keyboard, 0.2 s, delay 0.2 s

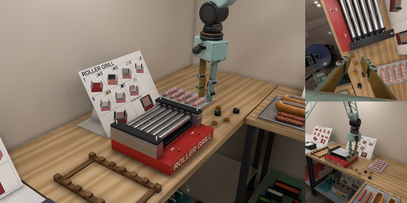R 230 517 1192, -1 100 0, -46 -1 89, 42. Base. Camera 688, 1 42 91, 100 -1 0

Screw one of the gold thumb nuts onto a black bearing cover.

> d6 f32 s1 q4
